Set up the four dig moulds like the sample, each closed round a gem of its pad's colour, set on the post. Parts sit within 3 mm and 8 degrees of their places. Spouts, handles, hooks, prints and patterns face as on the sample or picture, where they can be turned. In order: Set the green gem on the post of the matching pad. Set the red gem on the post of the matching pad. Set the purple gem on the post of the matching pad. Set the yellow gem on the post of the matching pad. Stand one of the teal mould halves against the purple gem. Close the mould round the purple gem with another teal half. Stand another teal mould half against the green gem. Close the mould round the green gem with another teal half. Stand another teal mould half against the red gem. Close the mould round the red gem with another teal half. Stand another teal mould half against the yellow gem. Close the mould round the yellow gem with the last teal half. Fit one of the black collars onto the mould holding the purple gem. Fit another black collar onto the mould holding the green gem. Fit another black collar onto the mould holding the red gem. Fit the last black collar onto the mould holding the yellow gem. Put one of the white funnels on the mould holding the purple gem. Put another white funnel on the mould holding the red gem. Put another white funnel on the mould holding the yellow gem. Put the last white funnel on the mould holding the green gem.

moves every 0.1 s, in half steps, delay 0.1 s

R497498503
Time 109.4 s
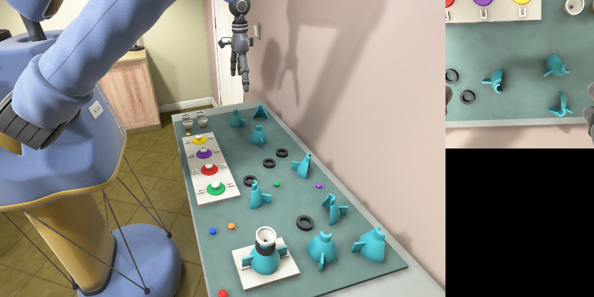C535 R513593504500600500483500599152t500408677i515590678m485590678e488483398

hold
hold
hold
R497498500
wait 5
B496504500
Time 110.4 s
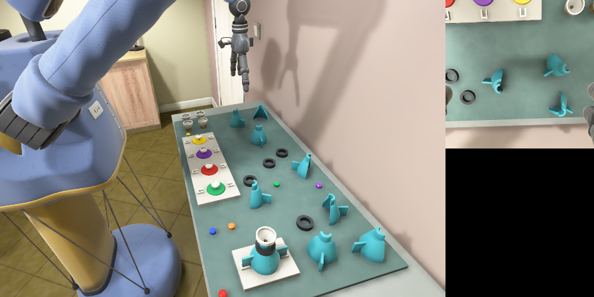C535 R513593504500600500483500599152t500408677i515590678m485590678e488483398

B487513500
B476523500
B468531499
B465534499
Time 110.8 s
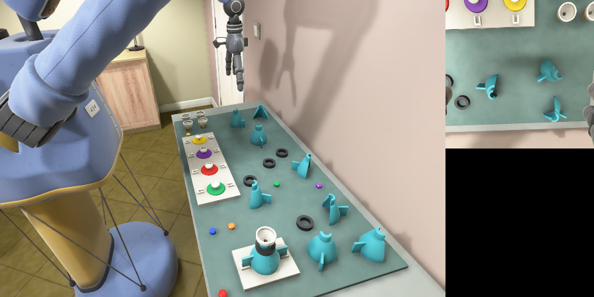C535 R506593509499600501483499599152t500408677i515590678m485590678e482483403

B468532500
B476524500
B487513500
hold
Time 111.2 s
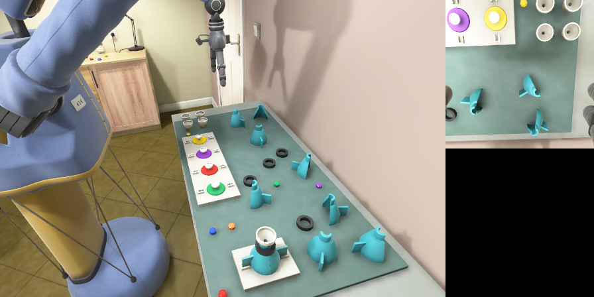C535 R491592519500600500484500599152t500408677i515590678m485590678e468483413

hold
hold
hold
hold
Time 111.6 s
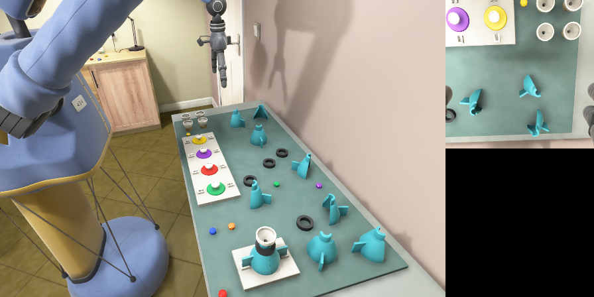C535 R492593518499600500484499599152t500408677i515590678m485590678e467483413

hold
hold
hold
hold
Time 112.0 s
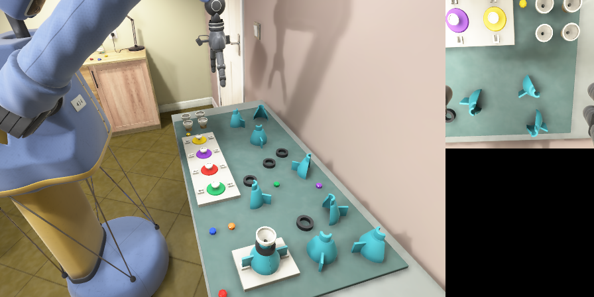C535 R491593519500600500484500599152t500408677i515590678m485590678e466483413

hold
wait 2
R499500501e507500501
Re510498501
Re511494503
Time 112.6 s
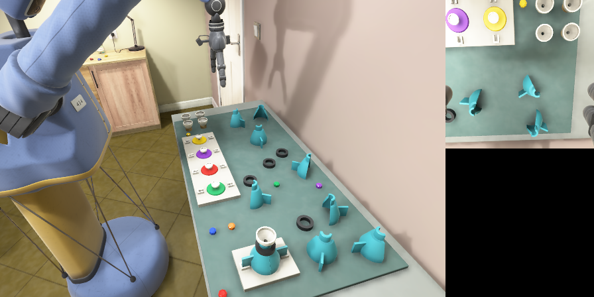C535 R492593519500600500484500599152t500408677i515590678m485590678e467483413

Re511494503
Re514492503
Re516490504
Re517488503
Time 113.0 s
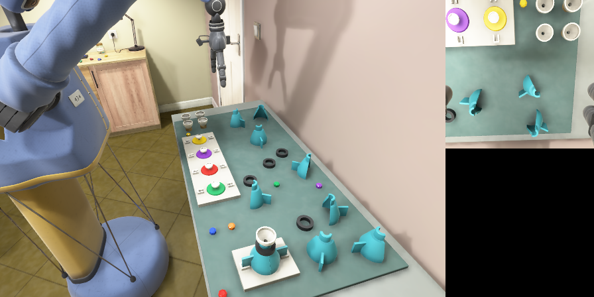C535 R492593519499600500483500599152t500408677i515590678m485590678e469480414

Re517486503
Re518486504
Re518484504
Re517484505
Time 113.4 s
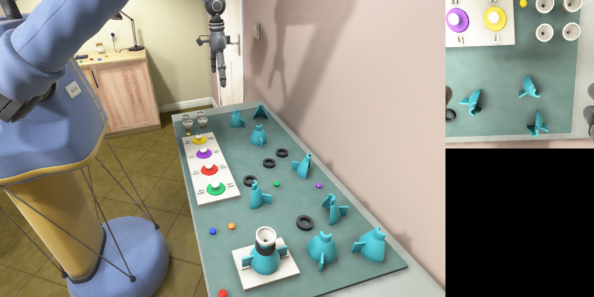C535 R491593519499600500484500599152t500408677i515590678m485590678e472477414

Re517486505
R499500501e517488505
R499498501e517486505
Re517486505
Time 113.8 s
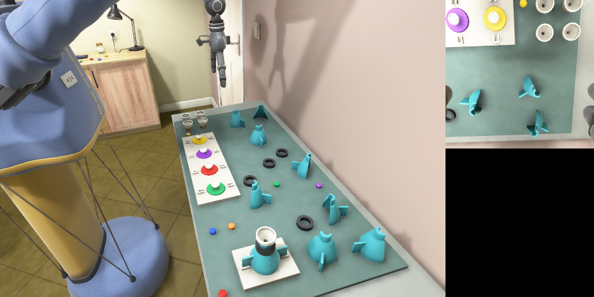C535 R492593519499600500484500599152t500408677i515590678m485590678e475473415

Re517486505
Re516486507
Re514486505
Re514488505
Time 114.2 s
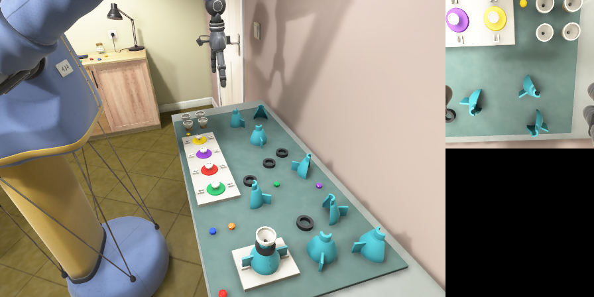C535 R492593519499600500484500599152t500408677i515590678m485590678e478469417

R499496501e511490505
Re510492504
Re509494503
Re507494504
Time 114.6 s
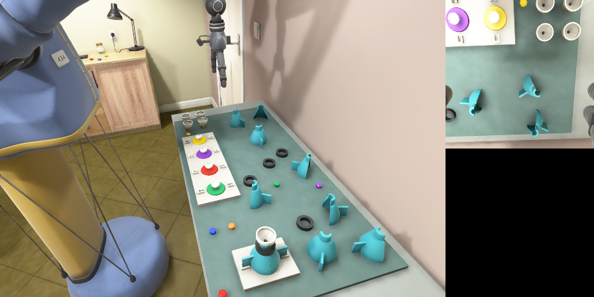C535 R492593519499600500484500599152t500408677i515590678m485590678e480465418

hold
R497496503e504500501
Re504502501
hold
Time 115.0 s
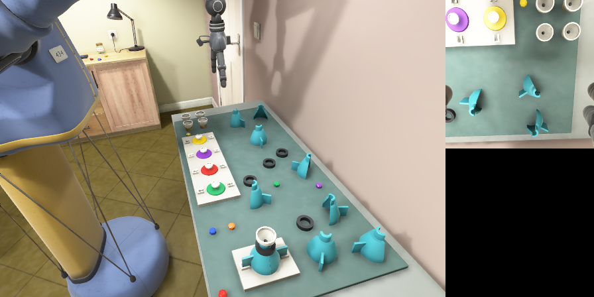C535 R491593519499600500484500599152t500408677i515590678m485590678e481464418

hold
hold
R497496500
Rt500503500i500497500m500497500
R504500490500498500500t500512500i500489500m500489500
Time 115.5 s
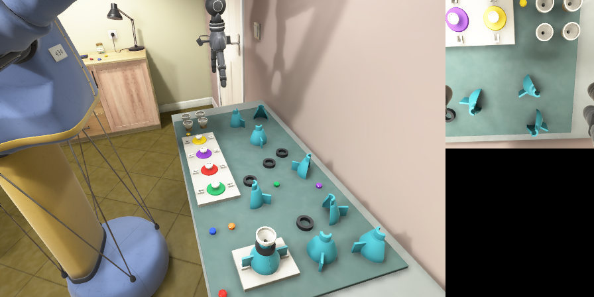C535 R492593519499600500484499599152t500408677i515590678m485590678e481464418

R511506474500494500500i500489500m500489500
R523514450500490500500t500510499i500489499m500489499
R533520432500488500500t500508499i500490499m500490499
R542524413500484500500t500506500i500489500m500489500e504508432
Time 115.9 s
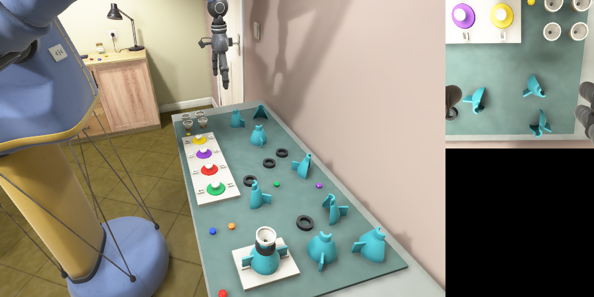C535 R494595513499600500480499598135t500421677i515578678m485578678e482465413

R546528403499480499500t500506500i500488500m500488500e502508426
R549528400499480499500t500506500i500488500m500488500e502512424
R549530400499482499500t500507500i500488500m500488500e500514422
R551528399500482500500t500508500i500488500m500488500e497514425
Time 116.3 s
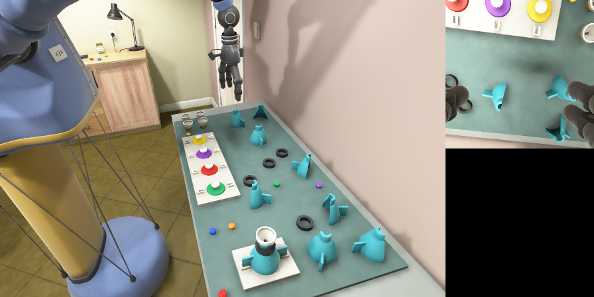C535 R504601493500600500467500594112t500429677i515563678m485563678e482466397

R551528399499480499500t500509500i500488500m500488500e496516427
R551528399499480499500t500509500i500488496m500488496e499526424
R548530399499480499500t500509500i500488491m500488491e503548414
R548530399499482499500t500509500i500487484m500487484
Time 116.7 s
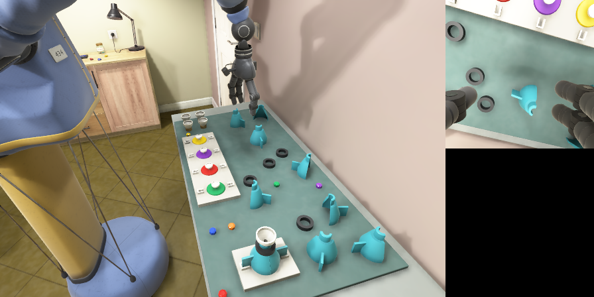C535 R516608471500600500453499588087t500439677i515548677m485548677e481470380

R551530399499482499500t500509500i500488486m500488486e497556417
R549530400499480499500t500511494i500489491m500489491e496556421
R548534399499480499500t500512489i500490497m500490497e493558424
R548536404499482499500t500512485i500494499m500494499e493560432
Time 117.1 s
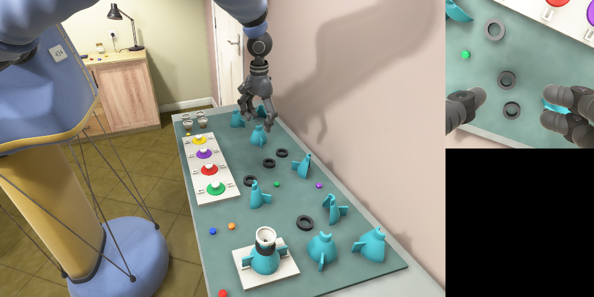C535 R526615449500600500441499581058t500451676i515532661m485532661e480481362

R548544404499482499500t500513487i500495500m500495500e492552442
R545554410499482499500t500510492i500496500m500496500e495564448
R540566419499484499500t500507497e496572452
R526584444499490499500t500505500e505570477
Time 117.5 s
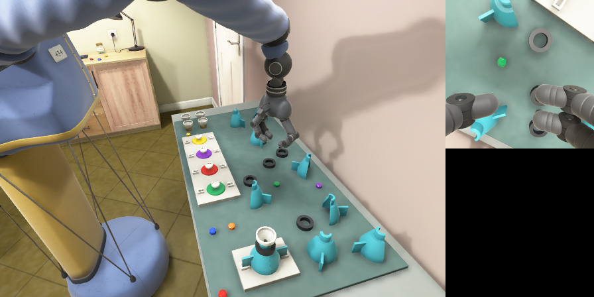C535 R537625428500600500430500572035t500468659i515525660m485525660e478492349

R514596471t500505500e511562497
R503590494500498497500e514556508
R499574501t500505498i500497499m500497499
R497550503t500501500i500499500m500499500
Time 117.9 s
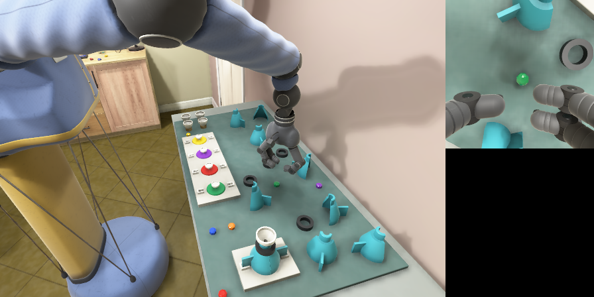C535 R541645420499600500427500568027t500474658i515523660m485523660e480505346

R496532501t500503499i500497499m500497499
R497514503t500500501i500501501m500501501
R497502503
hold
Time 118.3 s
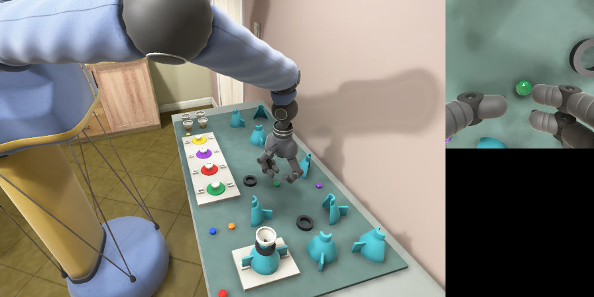C535 R541653419500600500427500568022t500476658i515521659m485521659e481510347

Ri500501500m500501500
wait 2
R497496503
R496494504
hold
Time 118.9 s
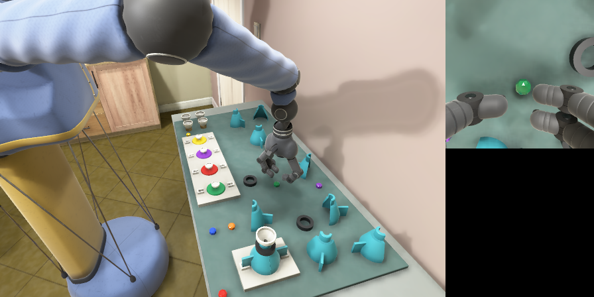C535 R541653420500600500427500568024t500476658i515522660m485522660e481510347

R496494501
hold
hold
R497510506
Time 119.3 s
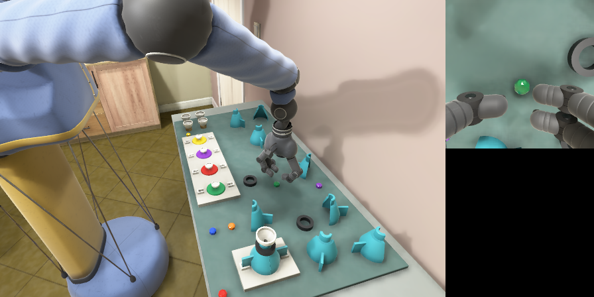C535 R541652420501600500427500568024t500476658i515522660m485522660e481510347

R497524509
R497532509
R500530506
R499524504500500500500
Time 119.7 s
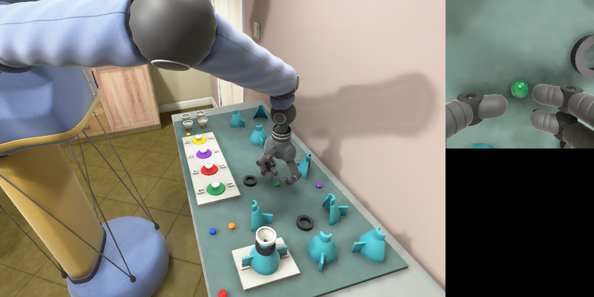C535 R540658421500600500427500568024t500476658i515522660m485522660e482513349

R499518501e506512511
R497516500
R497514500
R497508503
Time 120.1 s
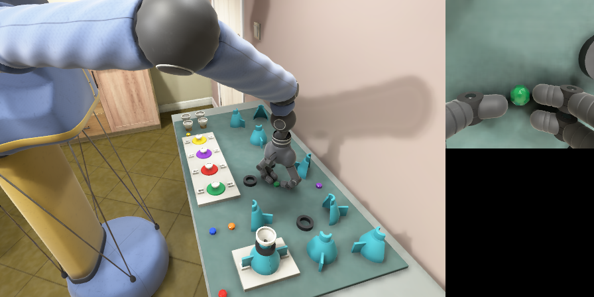C535 R541663421500600500427500568024t500476658i515522660m485522660e483515350

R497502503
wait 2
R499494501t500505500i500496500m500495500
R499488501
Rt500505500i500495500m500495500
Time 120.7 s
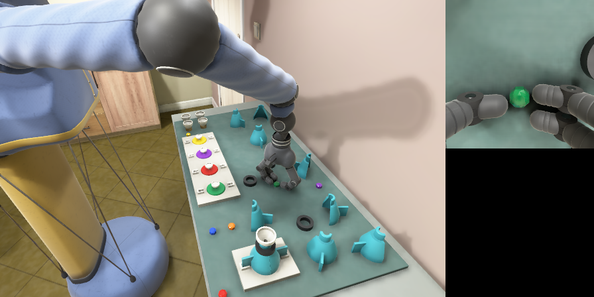C535 R541663421500600500427500568022t500477658i515522660m485521660e483516351

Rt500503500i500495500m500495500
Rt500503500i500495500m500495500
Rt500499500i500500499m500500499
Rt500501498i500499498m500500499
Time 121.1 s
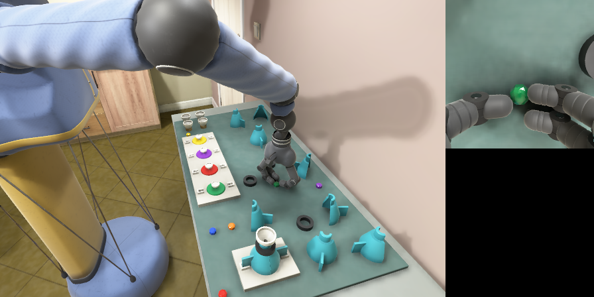C535 R541662421500600500427500568012t500481659i515517660m485515660e483516350

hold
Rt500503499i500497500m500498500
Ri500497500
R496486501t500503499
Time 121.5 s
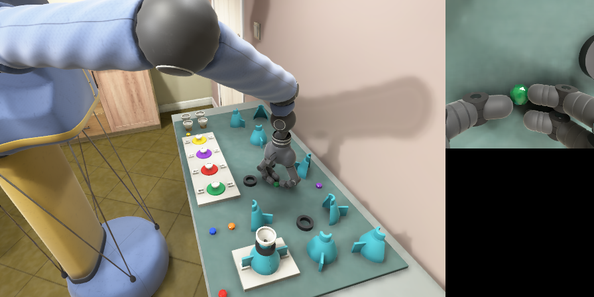C535 R541662421500600500427500568012t500481658i515517659m485515659e483516350

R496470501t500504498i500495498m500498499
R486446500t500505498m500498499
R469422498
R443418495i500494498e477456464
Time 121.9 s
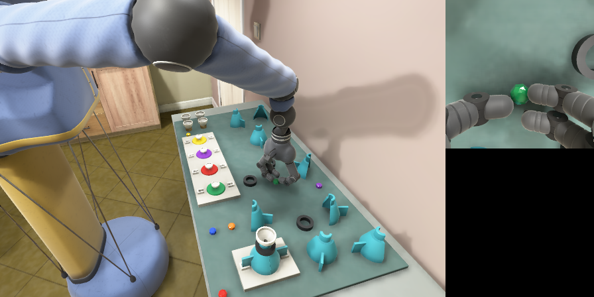C535 R540657421500600500427500568011t500482658i515517660m485512659e482513348

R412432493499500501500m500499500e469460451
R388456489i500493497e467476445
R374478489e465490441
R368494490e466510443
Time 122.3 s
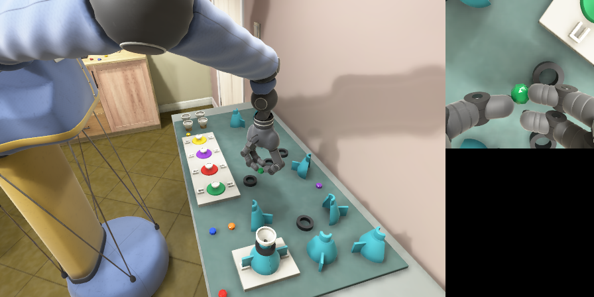C535 R523643420501600500427501568010t500482659i515518661m485511658e475504338

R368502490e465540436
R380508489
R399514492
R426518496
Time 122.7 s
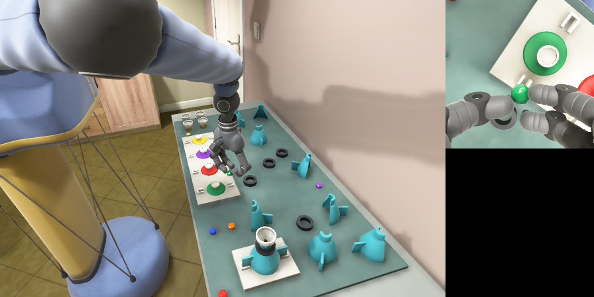C535 R497643417501600500427501568010t500482659i515517661m485511658e468508325

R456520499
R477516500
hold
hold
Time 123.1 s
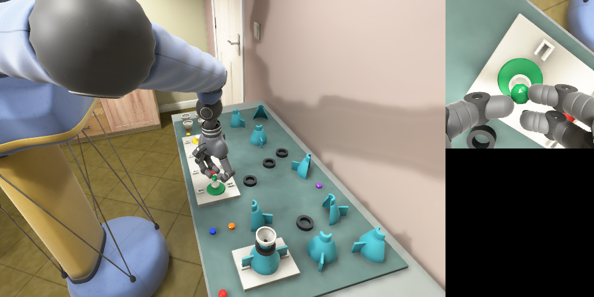C535 R486647416500600500427500568010t500482659i515517661m485511658e467512323

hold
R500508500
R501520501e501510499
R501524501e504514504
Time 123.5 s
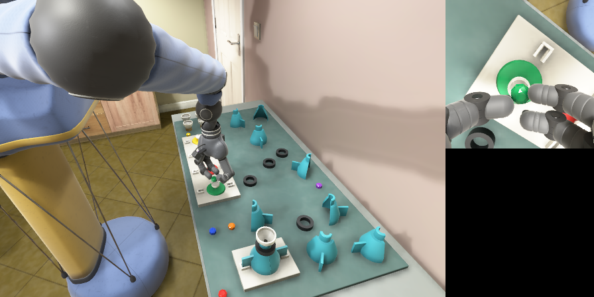C535 R486648416500600500427500568010t500482659i515517661m485511658e467513323

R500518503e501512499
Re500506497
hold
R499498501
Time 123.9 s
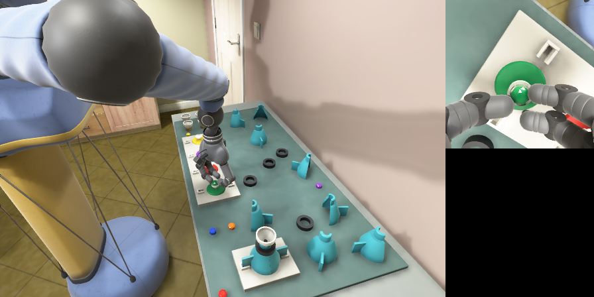C535 R486652416500600500427500568010t500482659i515517661m485511658e468514324

hold
Rt500503499i500494498m500499500
Rt500501499i500498499m500499500
Rt500499500i500501500m500501500
Rt500498500i500502500m500503500
Rt500496500i500504500m500505500
Rt500495500i500505500m500505500
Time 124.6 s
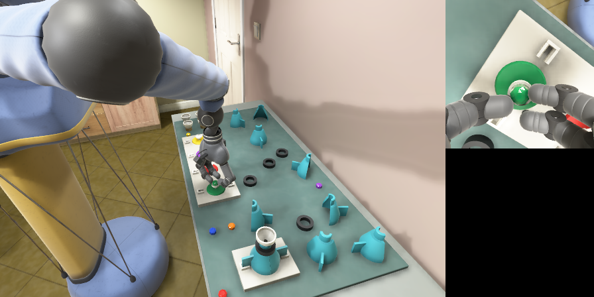C535 R486652416500600500427500568011t500481659i515518660m485512658e468514324

Rt500497500i500502500m500506501
Rt500499500m500505501
Rm500504501
hold
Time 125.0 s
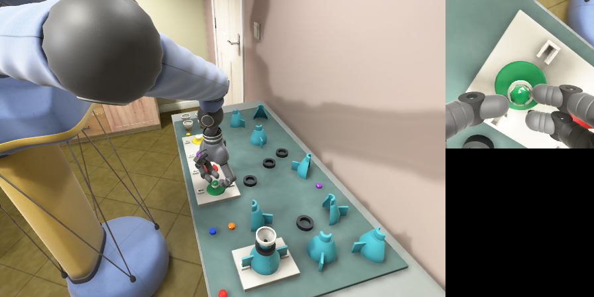C535 R486652416500600500427500568020t500477659i515522660m485518659e468514324

hold
Rm500501501
hold
R497494500t500498500i500501500m500503501
R497482500
R498468493m500502500
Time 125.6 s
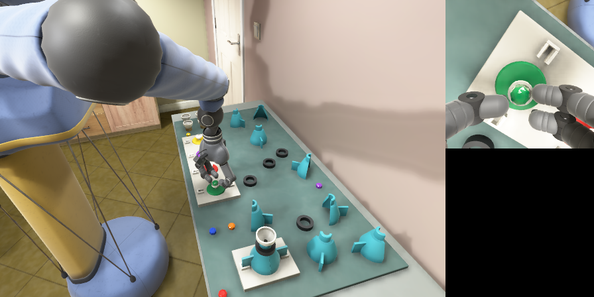C535 R486652416500600500427500568023t500477659i515522660m485521660e468514324

R499460466500498500500
R502460435
R503472408500496500500e429490421
R507482395500496500500e422496419
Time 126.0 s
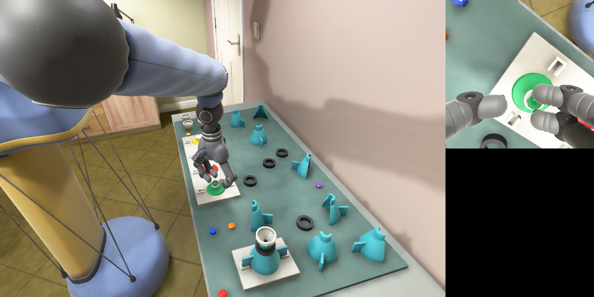C535 R487644406500600500426500567025t500476659i515522661m485523660e461511316

R507490387500496500500e414506417
R506496384500496500500e411512419
R506498381499494501500
R508498380497494500500
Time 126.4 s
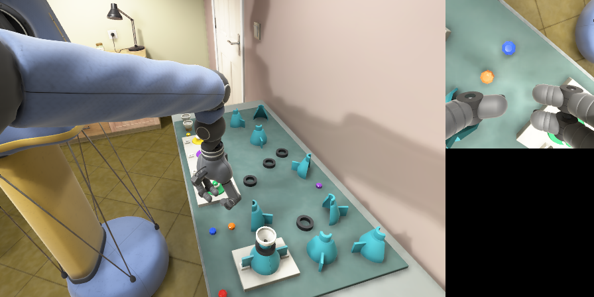C535 R489643382500600501424499564025t500476659i515522661m485523660e443511298

R506498381499496499500
R506498381499496499500e416516446
R506498381497494500500
R508498385497494500500
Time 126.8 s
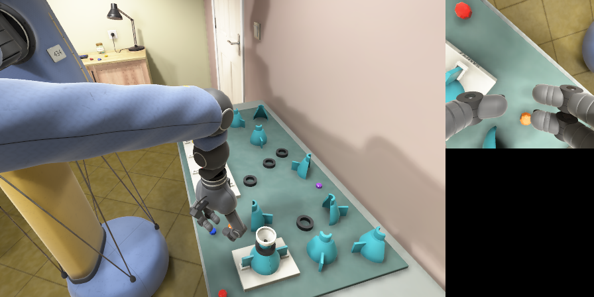C535 R490644356500600501421499561025t500476659i515522661m485523660e424515285

R508506391499496499500e431534464
R505514399499496499500
R503522417
R505526441
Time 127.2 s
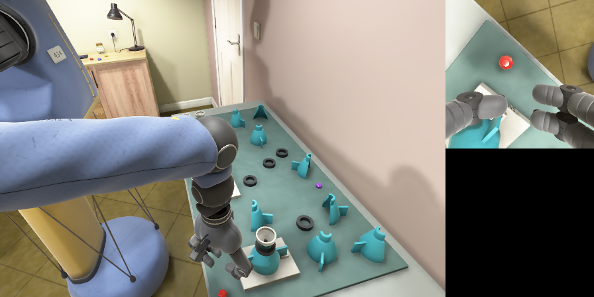C535 R492646333500600501419499558025t500476659i515522661m485523660e409521277

R501528467
R500522489499498499500
R499512499
hold
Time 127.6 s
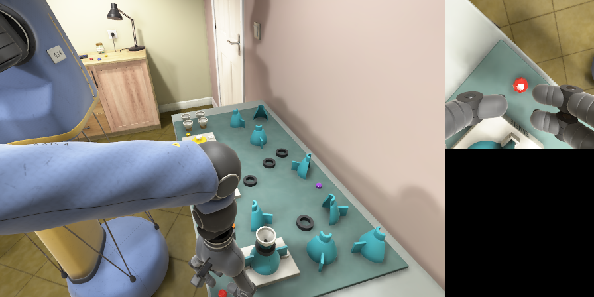C535 R493652326500600501418499558025t500476659i515522661m485523660e407523276

hold
hold
R499508504
R499520507
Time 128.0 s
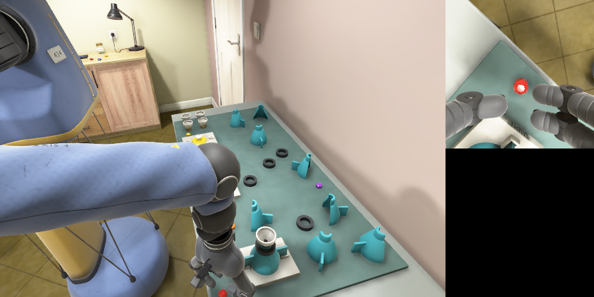C535 R492652326500600500418500558025t500476659i515522661m485523660e407523276

R500532508e519512507
R500536508499500499500t500505500i500495500m500496500e519514507
R497530506t500506500m500495500e514512505
R497518503i500494500m500495500
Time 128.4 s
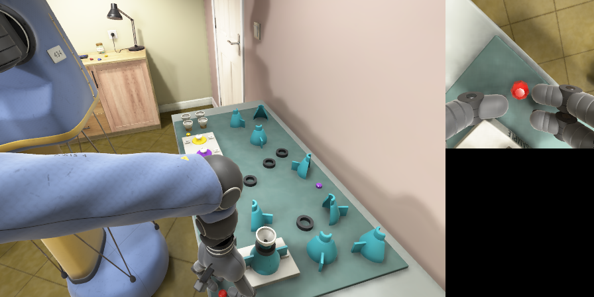C535 R493660327500600500418500558020t500478659i515520661m485521660e410525278

R497508500t500503500i500494500m500495500
Rt500503500m500495500
Rt500499499i500499499m500500499
Rt500501498i500498498m500500499
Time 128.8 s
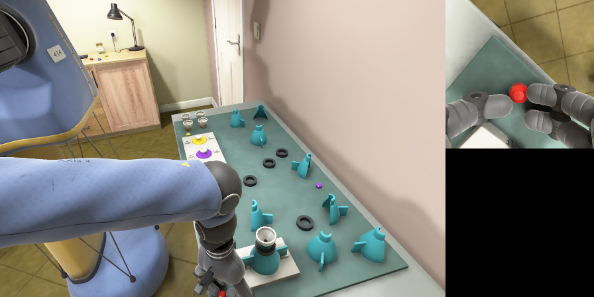C535 R493662327500600500418500558012t500481659i515516661m485515660e411526278

Rt500503497i500497497m500499498
hold
R497492503t500505498i500495498m500497499
R497480503
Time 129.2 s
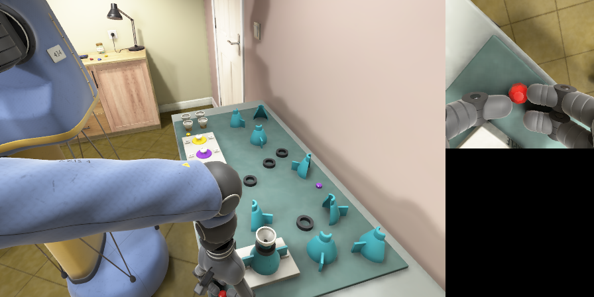C535 R493662327500600500418500558012t500481658i515516660m485515658e411526278

R497462506
R495440520i500494498m500499500
R492428540
R491432567t500505498m500499500
